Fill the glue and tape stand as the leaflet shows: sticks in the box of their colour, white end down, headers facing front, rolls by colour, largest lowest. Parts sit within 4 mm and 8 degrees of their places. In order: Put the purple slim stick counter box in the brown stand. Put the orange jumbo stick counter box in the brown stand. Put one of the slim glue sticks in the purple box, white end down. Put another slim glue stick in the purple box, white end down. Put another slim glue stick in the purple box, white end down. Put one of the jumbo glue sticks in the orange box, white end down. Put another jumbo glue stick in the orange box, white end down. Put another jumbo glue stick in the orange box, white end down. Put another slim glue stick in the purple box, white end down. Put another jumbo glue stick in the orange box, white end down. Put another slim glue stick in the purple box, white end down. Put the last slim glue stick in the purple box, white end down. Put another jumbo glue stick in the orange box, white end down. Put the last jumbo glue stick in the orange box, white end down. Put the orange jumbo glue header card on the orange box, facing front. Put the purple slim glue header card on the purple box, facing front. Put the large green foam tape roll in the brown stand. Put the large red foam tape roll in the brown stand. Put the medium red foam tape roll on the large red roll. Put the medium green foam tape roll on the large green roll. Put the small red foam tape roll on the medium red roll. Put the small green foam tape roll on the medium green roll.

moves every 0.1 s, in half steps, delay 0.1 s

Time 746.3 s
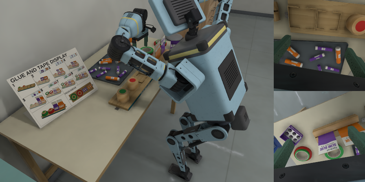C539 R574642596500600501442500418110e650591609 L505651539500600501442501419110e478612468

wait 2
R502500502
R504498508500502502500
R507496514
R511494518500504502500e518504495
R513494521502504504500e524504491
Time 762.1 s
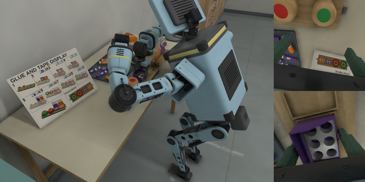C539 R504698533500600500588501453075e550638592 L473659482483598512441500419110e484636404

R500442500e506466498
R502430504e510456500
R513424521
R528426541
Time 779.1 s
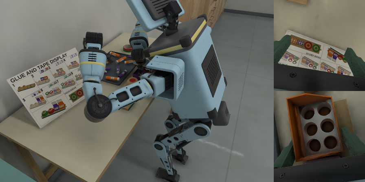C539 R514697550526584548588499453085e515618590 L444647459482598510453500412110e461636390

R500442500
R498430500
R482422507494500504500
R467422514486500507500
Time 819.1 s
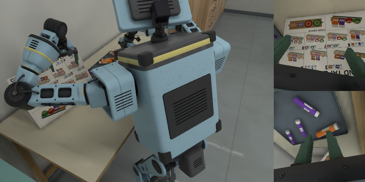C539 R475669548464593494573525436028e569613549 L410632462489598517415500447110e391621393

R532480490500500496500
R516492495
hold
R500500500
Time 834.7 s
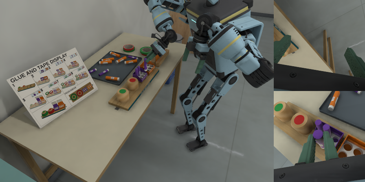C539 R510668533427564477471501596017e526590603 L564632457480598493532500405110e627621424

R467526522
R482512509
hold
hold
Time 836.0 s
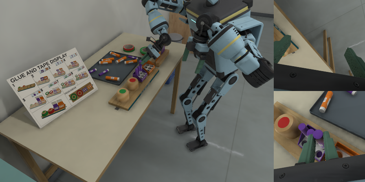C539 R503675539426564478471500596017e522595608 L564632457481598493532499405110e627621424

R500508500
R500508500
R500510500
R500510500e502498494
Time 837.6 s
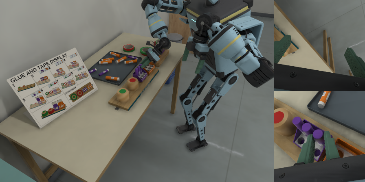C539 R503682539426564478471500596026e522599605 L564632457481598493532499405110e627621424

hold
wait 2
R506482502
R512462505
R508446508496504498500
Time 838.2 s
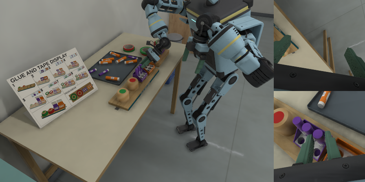C539 R503680539426564478471500596023e522598606 L564632457481598493532499405110e627621424

R496444510490508494512
R476466511483516489500
R459490512477520485500
R451502512475522485500
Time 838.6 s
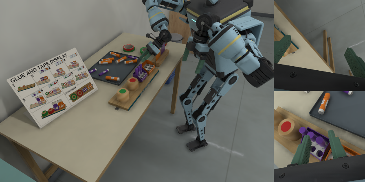C539 R503670541428565478477508597035e522592613 L564632457480598493532500405110e627621424

R453500512475522485500
R457502514475522485500
R459502516475524485500e494516536
R461502518475524485500e496514534
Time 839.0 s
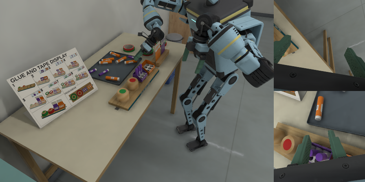C539 R492670544432569477496528596035e520597623 L564632457481598493532499405110e627621424

R463500518477524485500
R465500520477524485500
R467500520477524485500
R469502521477524485500
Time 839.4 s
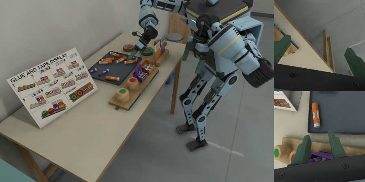C539 R484670547436573476517545588035e519600630 L564632457480598493532499405110e627621424

R471502521477524485500
R471502525477524485500
R475502525479526485500
R477502525479526485500
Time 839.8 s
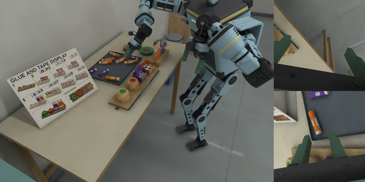C539 R478671552440576474539556574035e519605638 L564632457480598493532499405110e627621424

R479500525479526485500
R479502529479526483500e505506528
R481502529479526483500
R483500529481526485500
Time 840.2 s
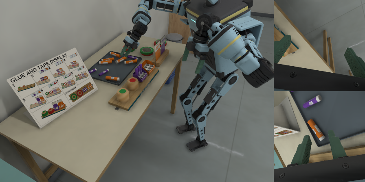C539 R473671558444579474559560554035e519607644 L564632457481598493532499405110e627621424

R485504531481526485500
R485504531481526485500
R488504533481528483500
R492506532481528483500
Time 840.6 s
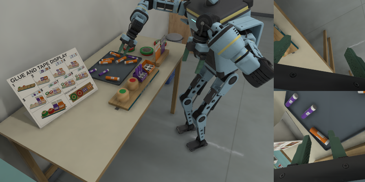C539 R469671565448581473575558532035e521610650 L564632457481598493532499405110e627621424

R494508534483528485500
R494510536483528485500
R496512536483528483500
R498514536483528483500e511506527
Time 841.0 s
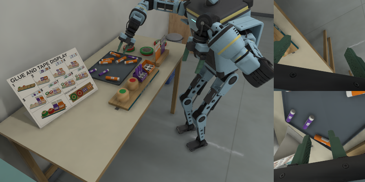C539 R468673572453584472586551507035e522613656 L564632457481598493532500405110e627621424

R500516538483528485500
R502516540485528485500
R506520540485528483500
R506520542485530483500
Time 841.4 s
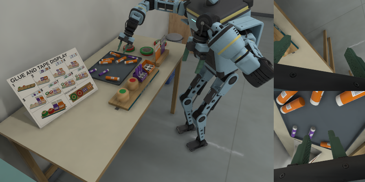C539 R468676581457586471590539482035e525615663 L564632457481598493532499405110e627621424

R508524542485530483500
R508524544485528483500
R510526544487528483500
R514528545487530483500
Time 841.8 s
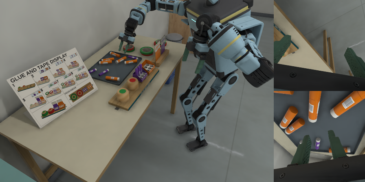C539 R469681590462588470588523458035e529618670 L564632457481598493532500405110e627621424

R514528545487530485500
R516528543489528484500e521506529
R516526539491524486500e519502525
R512520531493518488500
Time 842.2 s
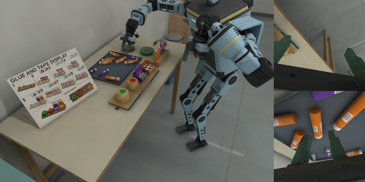C539 R473687600467589469578508438035e534621677 L564632457481598493532499405110e627621424

R507514522496512492500
R502506510498506496500
hold
R500502500500500500500
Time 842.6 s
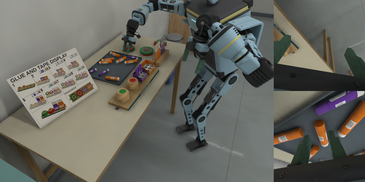C539 R474691605469590469571500430035e536622680 L564632457480598493532499405110e627621424

hold
hold
R498504496496500504500
R496506492490500508500
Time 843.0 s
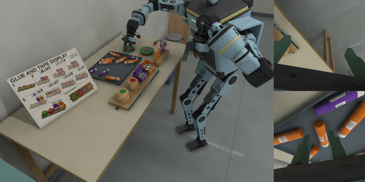C539 R474691605469590469571500430035e536622680 L564632457481598493532499405110e627621424

R494508492487500513500
R492508490487500513500
R494512490487500513500
R494512490487500513500
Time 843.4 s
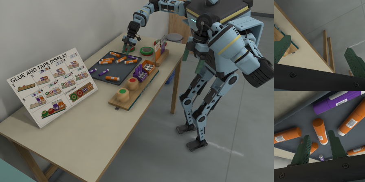C539 R473693603462584462571500430035e538624682 L564632457481598493532499405110e627621424

R494520492489500513500
R494528492490500510500
R498534496494500504500
R500530498
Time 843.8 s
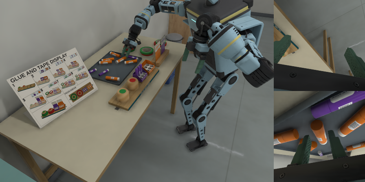C539 R471697601455577455571501430035e539627682 L564632457481598493532499405110e627621424

R500518500
hold
hold
R500500500500500500496
hold
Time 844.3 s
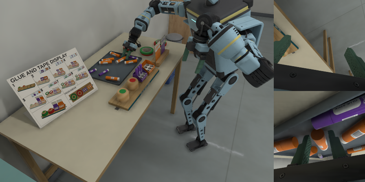C539 R471701601455576454571500430035e538629682 L564632457481598493532499405110e627621424

hold
R500500500500500500496
hold
R500500500500500500496
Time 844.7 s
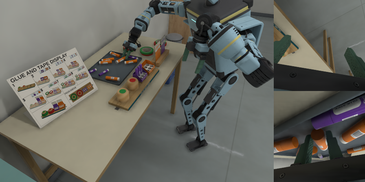C539 R471701601455576454571500430027e538629682 L564632457481598493532499405110e627621424

hold
R500502500500500500496
hold
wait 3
R500480502
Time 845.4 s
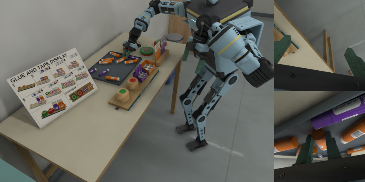C539 R471701601455576454571500430023e538629682 L564632457481598493532499405110e627621424

R502458500502500502500
R506442490508494506500e502472506
R513442481516488509500
R517452473523484513500
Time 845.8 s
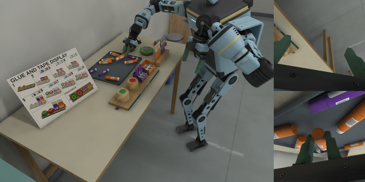C539 R472692600454577456573505432023e539626683 L564632458481598493532499405110e627621424

R521468469527482517500
R521476469527482517500
R521476471529482515500
R523476469529480513500
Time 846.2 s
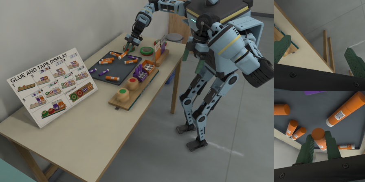C539 R477685593450580466580527446023e536623680 L564632457481598493532499405110e627621424

R525476469529480513500
R523478471531480513500
R523476469531480513500e472474457
R523476469531480511500e472470453
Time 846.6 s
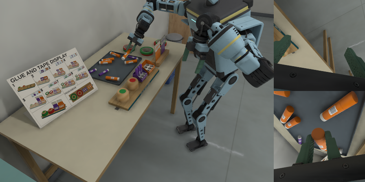C539 R482680587447581476583545467023e531619673 L564632457481598493532499405110e627621424

R523476469531480511500e474472451
R525476469530480509500
R523476469530480509500
R523478469530480507500
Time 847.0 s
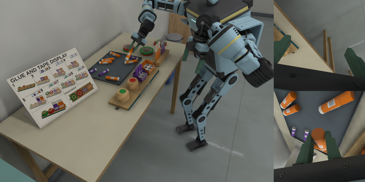C539 R487675580443581487582556492023e525613662 L564632457481598493532499405110e627621424

R523476469532480506500
R525474469532480506500
R525476469532480506500
R523476471532480504500
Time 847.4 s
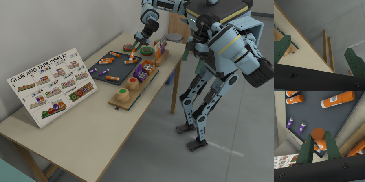C539 R493669573440580498579559519023e521607649 L564632457481598493532499405110e627621424

R523476471532482502500e495462434
R525476469532482502500
R525476469532480502500
R523474469532480502500
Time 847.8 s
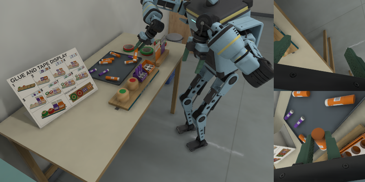C539 R498664567438578509572553544023e519599635 L564632457481598493532499405110e627621424

R523476469532482500500
R525476469532482500500
R525476469532482500500
R525474469534482500500
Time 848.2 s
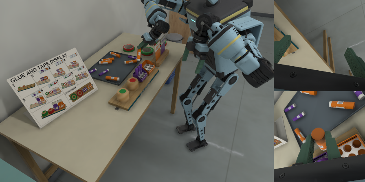C539 R503659560435574519564539566023e521594621 L564632457481598493532499405110e627621424

R525474471534484498500
R523480471534484496500e525474435
R523488469534484496500e535460432
R521506471534484496500e531480430
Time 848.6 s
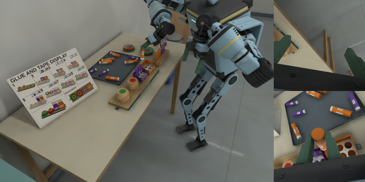C539 R508654553434569529555519581023e525588607 L564632457481598493532499405110e627621424

R519526473532484496500
R507554486520490497500
R498568496508496498500
R496564502
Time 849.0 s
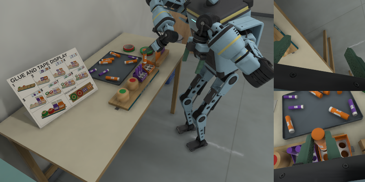C539 R511662549433564536548501588023e529589594 L564632457481598493532499405110e627621424

R496544502500498500500
R498522500
hold
hold
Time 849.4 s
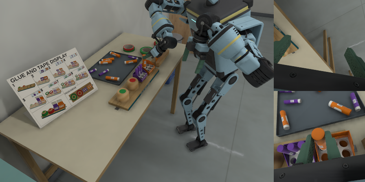C539 R510670549432564536547500588023e528596591 L564632457481598493532499405110e627621424

hold
R496504498502500500500
R492510496
R494512496502500500500
R496512498
